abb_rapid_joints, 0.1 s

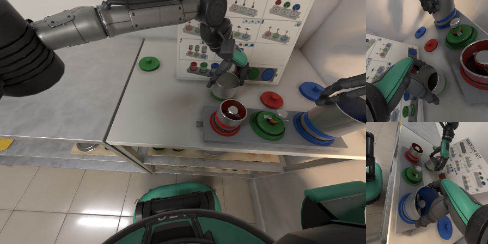R joints 106 128 -78 120 127 -81 -57, 295 -450 118, 1 0 -100, 64 77 1, 96, tips 14 -12 122, 21 107 123, 3 103 125, -12 101 121, -28 99 105. L joints 107 1 -91 75 104 -54 -19, 481 -213 61, 1 0 -100, -2 100 0, 96, tips 15 11 123, 21 -103 125, 4 -105 125, -12 -106 122, -28 -104 103. Torso joints 153. Base. Camera 181 -11 353, 49 -10 -87, -14 -99 4
T_ROB_R: MoveAbsJ [106.1,128.0,-78.2,119.9,126.8,-80.7,-56.9], vmax, fine, tool0;
T_ROB_R: g_MoveTo 96.0;
T_ROB_R: Set_thumb [14.2,-12.2,122.4];
T_ROB_R: Set_index [20.8,107.4,123.5];
T_ROB_R: Set_middle [3.4,102.6,124.8];
T_ROB_R: Set_ring [-12.2,101.2,121.4];
T_ROB_R: Set_little [-27.6,99.0,105.1];
T_ROB_L: MoveAbsJ [107.3,1.4,-91.1,75.2,104.1,-54.1,-18.8], vmax, fine, tool0;
T_ROB_L: g_MoveTo 96.0;
T_ROB_L: Set_thumb [15.4,11.4,123.2];
T_ROB_L: Set_index [20.6,-103.2,125.1];
T_ROB_L: Set_middle [4.1,-105.1,125.3];
T_ROB_L: Set_ring [-12.2,-106.2,121.9];
T_ROB_L: Set_little [-28.4,-103.9,102.5];
Set_torso [152.7];
Set_base [0.0,0.0,0.0];

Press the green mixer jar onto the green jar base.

T_ROB_R: MoveAbsJ [106.0,127.9,-78.0,119.8,126.8,-80.9,-56.8], vmax, fine, tool0;
T_ROB_R: Set_thumb [15.2,-20.2,119.4];
T_ROB_R: Set_index [20.8,120.4,115.5];
T_ROB_R: Set_middle [4.4,111.6,122.9];
T_ROB_R: Set_ring [-12.2,112.2,118.4];
T_ROB_R: Set_little [-27.6,107.4,99.8];
T_ROB_L: MoveAbsJ [107.0,1.6,-91.3,75.4,103.9,-53.8,-18.8], vmax, fine, tool0;
T_ROB_L: Set_thumb [15.4,11.6,123.6];
T_ROB_L: Set_index [20.6,-104.9,125.1];
T_ROB_L: Set_middle [4.1,-105.3,125.3];
T_ROB_L: Set_ring [-12.2,-106.4,121.8];
T_ROB_L: Set_little [-28.3,-104.1,102.6];
Set_base [0.0,-0.1,0.0];
